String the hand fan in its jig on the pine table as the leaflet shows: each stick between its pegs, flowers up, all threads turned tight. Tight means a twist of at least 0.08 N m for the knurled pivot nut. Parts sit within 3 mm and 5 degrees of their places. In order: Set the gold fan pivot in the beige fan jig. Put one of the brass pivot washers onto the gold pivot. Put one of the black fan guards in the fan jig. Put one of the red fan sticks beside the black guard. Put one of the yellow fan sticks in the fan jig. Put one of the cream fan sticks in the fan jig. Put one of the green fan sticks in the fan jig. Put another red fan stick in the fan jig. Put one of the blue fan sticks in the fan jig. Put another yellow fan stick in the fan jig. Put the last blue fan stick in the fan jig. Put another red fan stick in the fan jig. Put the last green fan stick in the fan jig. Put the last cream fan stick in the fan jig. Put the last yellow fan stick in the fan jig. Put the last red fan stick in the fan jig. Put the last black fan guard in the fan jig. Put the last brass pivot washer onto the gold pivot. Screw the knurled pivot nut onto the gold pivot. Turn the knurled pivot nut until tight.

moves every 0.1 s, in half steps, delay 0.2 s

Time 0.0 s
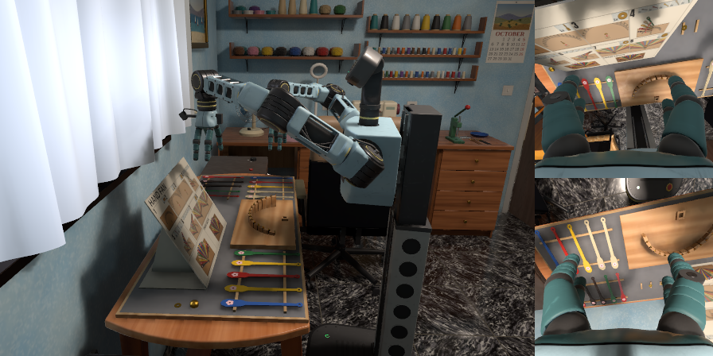C519 R511601636500600500481500402112t519434631i519566631m481566631r481434631e572559682 L454587553500600500520500598112t519566631i519434631m481434631r481566631e510546502

R501498498 L503500497
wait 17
L503498503504500501500t500499500i500501500m500501500r500499500
L510502523522502502500t500488500i500512500m500512500r500488500
L518502548543504501500
L527500565560504499500t500489500i500511500m500511500r500489500
L534490576571502495500t500489500i500511500m500511500r500489500
R503500497 L539474586585494494500t500489498i500511500m500511500r500489500
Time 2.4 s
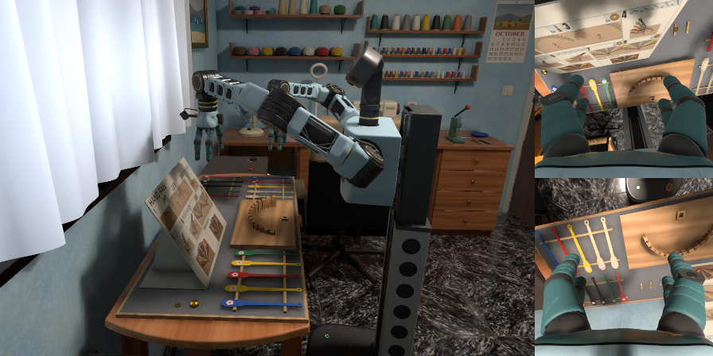C519 R511601636500600500481500402112t519434631i519566631m481566631r481434631e572559682 L455588558500599512521488597096t519555631i519444631m481444631r481556631e509547496

L542454594597486488500t500489494i500511496m500511496r500489496
L539434588602478485500t500487486i500511490m500511490r500489490e505546411
L530418574602470482500t500484483i500514484m500514484r500485484
L515404551601460477500t500487486i500515484m500515484r500485484
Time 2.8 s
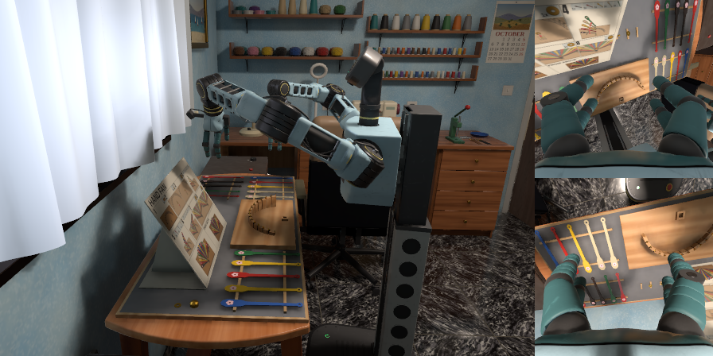C519 R511601636500600500481500402112t519434631i519566631m481566631r481434631e572559682 L461584573501585553517447583070t519542628i519456630m481456630r481544630e509553484

L500394531602450469500t500490490i500512487m500512487r500488487
L484394507597444466500t500492495i500509491m500509491r500491491
L469402485590440462500t500491497i500508494m500508494r500492494
L455416461582436459500t500490499i500508497m500508497r500492497
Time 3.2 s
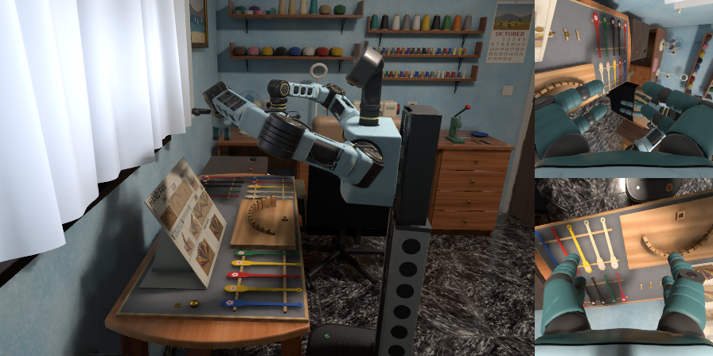C519 R512601636500600500481500402112t519434631i519566631m481566631r481434631e572559682 L463571582495552586498414552040t519527612i519471615m481471615r481529615e511558474

L445432440575434455500t500494499i500509498m500509498r500491498
L438454421569430450500t500496500i500506500m500506500r500494500
L435474406561430447500i500505500m500505500r500495500
R503498500 L434500390555428442500t500497498i500503498m500503498r500497498e579412479
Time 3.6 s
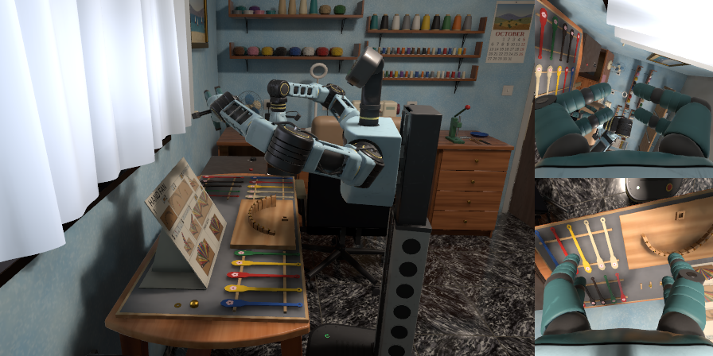C519 R511601636500600500481500402112t519434631i519566631m481566631r481434631e572559682 L456556578470513595468405503021t519517609i519480609m481480609r481520609e516562464

L437524377548426438500t500499500i500501500m500501500r500499500e582406491
L443548367539426436500i500501500m500501500r500499500e575422494
L453566361532426436500t500501501e558460483
L468588358524428429500e544500468
